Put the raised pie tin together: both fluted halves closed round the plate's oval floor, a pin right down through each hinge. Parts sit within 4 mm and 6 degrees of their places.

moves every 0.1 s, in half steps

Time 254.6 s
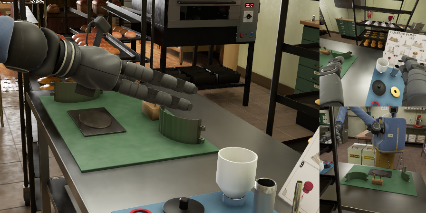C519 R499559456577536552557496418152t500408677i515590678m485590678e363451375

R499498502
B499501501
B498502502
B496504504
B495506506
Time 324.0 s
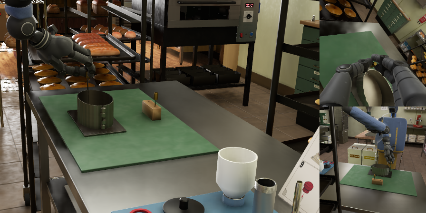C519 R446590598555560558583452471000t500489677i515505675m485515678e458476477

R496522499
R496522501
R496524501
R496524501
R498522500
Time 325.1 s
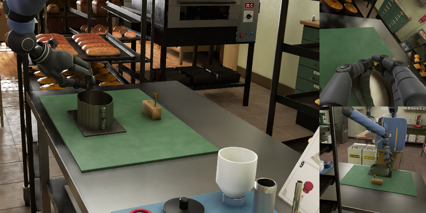C519 R446599598556560558583452471000t500489677i515505675m485515678e461484480

R498496502t500502499m500497499
Rt500499500i500501500m500501500
R496492501t500498500i500503500m500502500
R496482499t500497500i500504501m500503500
R500470500500502500500t500496500i500505501m500504500
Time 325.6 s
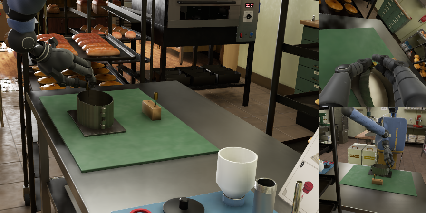C519 R446598598555560558583452471003t500487677i515507675m485518679e460483479

R525464496500508502500t500487499i500514501m500511499
R554464493499512504500t500484500i500519502m500512500
R583476490497518504500t500488500m500507500e498494451
R600488486497522506500i500510501m500502500e498500461
R606494488497524506500e501506468
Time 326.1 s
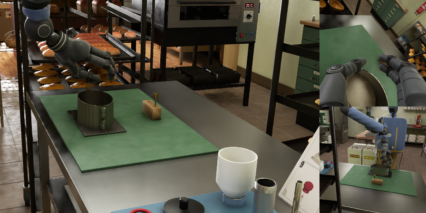C519 R460592596559562551581454463034t500471677i515525678m485529679e459479472

R606494486497524506500e503508472
R602494485497522506500e503510480
R596494486497522506500e504510489
R585494488497520506500e503508494
R573494490497516504500e502508498
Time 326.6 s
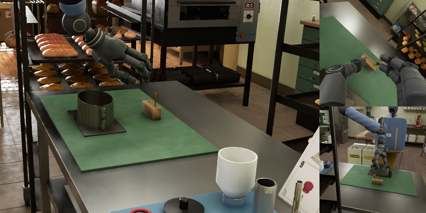C519 R490591591564568536574458447036t500470677i515528678m485529678e459481468

R556494491498512502500
R544496493498510502500
R529496497
R516496499500504500500
hold
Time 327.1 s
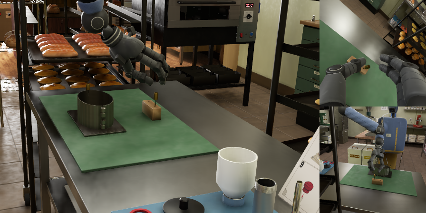C519 R501591589565569530570459442036t500470677i515528678m485529678e459481467

hold
hold
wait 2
R496504501t500505500i500496501m500494500
R496514501498502500500
R496526501t500505500i500495500m500494500
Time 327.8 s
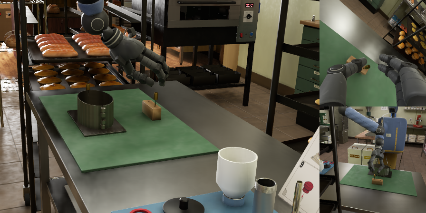C519 R501592589566569529570459442029t500474677i515526679m485525678e460482469

R496534501t500505500i500494500m500494500
R496534499t500505500i500494500m500494500
R496526499t500505500i500494500m500494500
R496516501t500505500i500494500m500494500
R496508501t500505500i500494500m500494500
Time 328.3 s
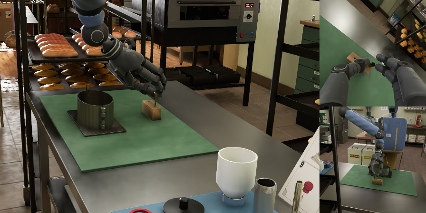C519 R501601589566570529569458441013t500481677i515518678m485516679e462487471

R496502501t500505500i500494500m500494500e502506498
Rt500505500i500494500m500494500e500502498
Rt500500499i500494499m500499499
Rt500502499i500498499m500497498
Rt500506498i500498499m500494498
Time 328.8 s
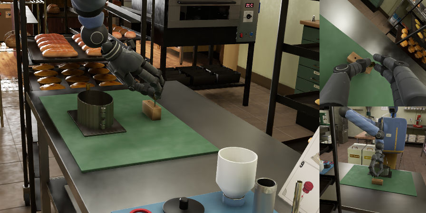C519 R501601589566569529570458441005t500484677i515509678m485513679e461487471

Rt500510497i500496498m500491497
Rt500511496i500494497m500490496
Rt500509496m500489496
Ri500497499m500488496
hold
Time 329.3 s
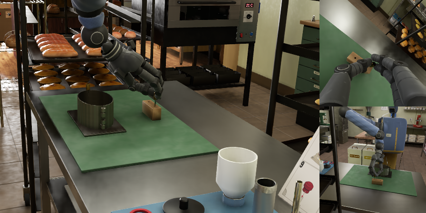C519 R501601589566570529570458441000t500487676i515504675m485513679e461487471

hold
R498484502
R498468502
R496446501
R494430499
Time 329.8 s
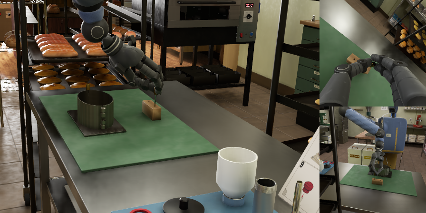C519 R501596589566570529570458441000t500487676i515503675m485513679e460484470

R489422492e484462477
R478426484e482460473
R454444462498502498500e483466467
R431466442e484474463
R419482429498502498500e484478465
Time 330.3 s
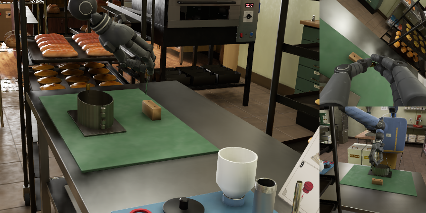C519 R494581583567569528569458441000t500487676i515503675m485513679e455473462

R415488427499504496500e485476471
R415492429e483476479
R416492431496504497500
R426492437496504497500
R434494444
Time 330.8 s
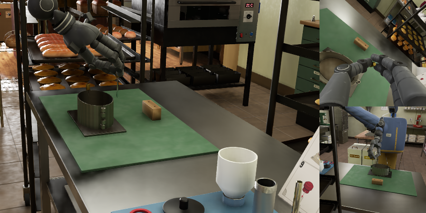C519 R471578563570567527566455440000t500487676i515503675m485513679e451466457

R448502459498504500500e489480504
R460510471e484470520
R478514486498502500500e484472524
R490514496t500507497m500487495e491484515
hold
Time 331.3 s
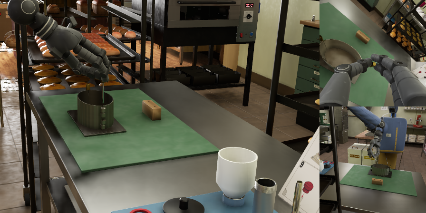C519 R464580556571566525565454439000t500487676i515503675m485513679e447458461

R496500499
hold
hold
hold
hold
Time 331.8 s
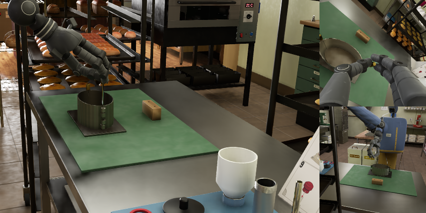C519 R463581556570567525565454439000t500487676i515503675m485513679e447458462

hold
hold
R498500502496500497500
R495504503492500497500
R495504505490500496500
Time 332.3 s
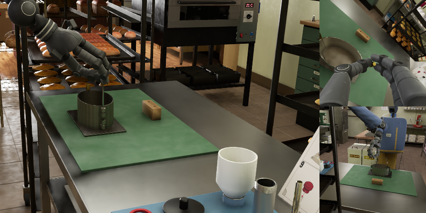C519 R463582557571567523564451441000t500487676i515503675m485513679e447457465

R495502503492500497500
hold
hold
hold
hold
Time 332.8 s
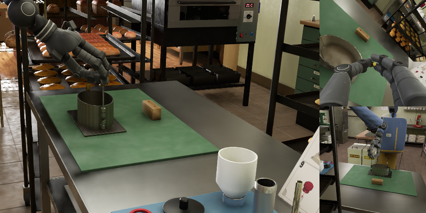C519 R463582556572566521564449442000t500487676i515503675m485513679e446456469

hold
R498500502
R498502502
R498502502
R498502502
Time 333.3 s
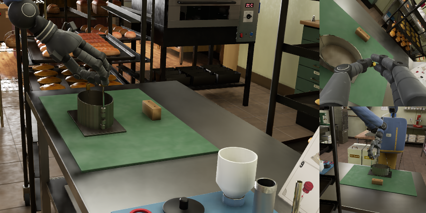C519 R464583557572566521564449442000t500487676i515503675m485513679e447457470

R498504502
R498504502
R496502501m500486494
hold
hold
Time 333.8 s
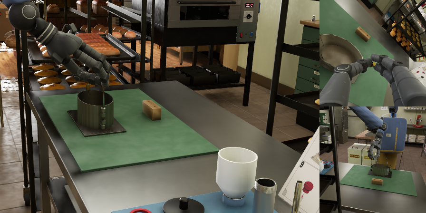C519 R464584557572566521564449442000t500487676i515503675m485513679e447458471

hold
R496500499
R496504499
R496510499
R496512499
R498512502
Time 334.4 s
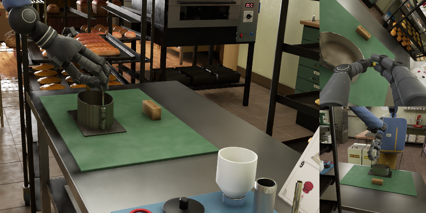C519 R464587557572566521564449442000t500487676i515503675m485513679e448459472

R498512502
R496516501
R496522499
R498524500e511520506
R498522500
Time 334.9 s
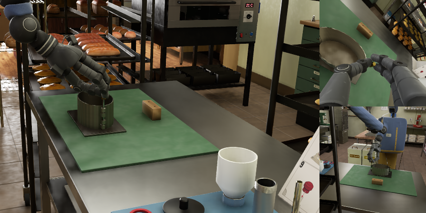C519 R464593557572566521564449442000t500487676i515503675m485513679e450463475

R496522499
R496522501
R496520501
R496514501
hold
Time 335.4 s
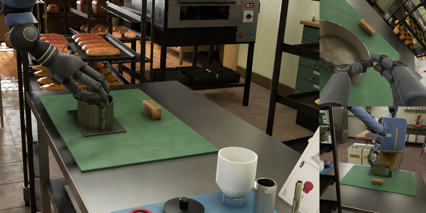C519 R464598556572566521564449442000t500487676i515503675m485513679e453466479

hold
hold
hold
Rt500505498m500490496
R498496502t500502500m500496499
R498494502t500499500i500501500m500501500
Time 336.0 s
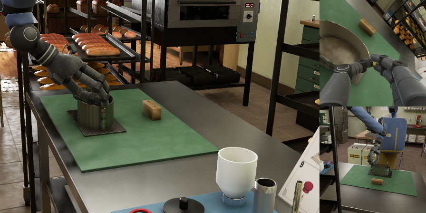C519 R464598557572566521564449442000t500486677i515503675m485513679e453467479

R498492500t500498500i500503500m500502500
R496484499t500497499i500504500m500503499
R496474501t500496499i500505500m500504499
R496452501504502503500t500488500i500516502m500512499
R496434499507504505500t500490500i500517502m500510499e480472430
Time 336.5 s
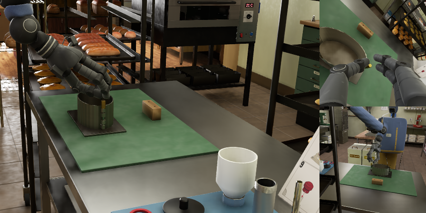C519 R464591557571567522564451440019t500477676i515514676m485522678e451464475

R498428498512508510500i500514502e480476403
R498434502517510517500t500498500m500502500e482490391
R500444500519512519500i500503501e486504392
R500452500517510517500
R498464502514508513500
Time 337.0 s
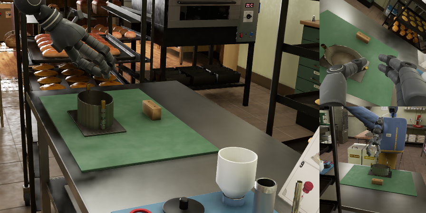C519 R464577556564573526563470429030t500473676i515525678m485526678e446459451

R498470502510508510500i500501500
R498480502507506507500
R498486502
R496492501502500500500
hold
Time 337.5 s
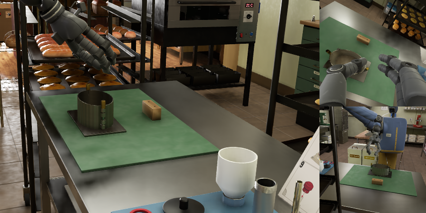C519 R464573557561574527562476425030t500473676i515525678m485526678e444460445

hold
R498498500500500500500
hold
hold
R496496501
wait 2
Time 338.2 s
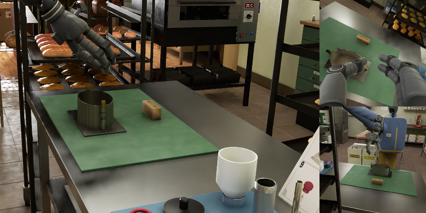C519 R464573556561574527562476425030t500473676i515525678m485526678e444460444

hold
hold
hold
hold
hold
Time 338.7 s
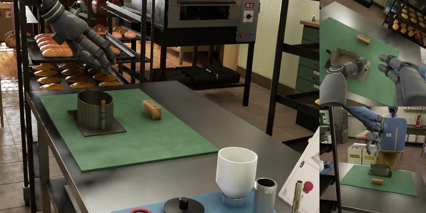C519 R464573556561574527562476425030t500473676i515525678m485526678e444460444

hold
hold
hold
hold
hold
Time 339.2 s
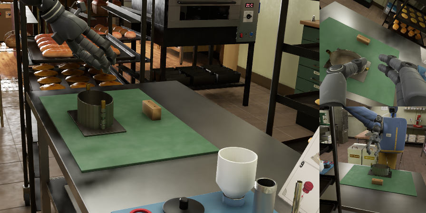C519 R464573556561574527562476425030t500473676i515525678m485526678e444460444

done
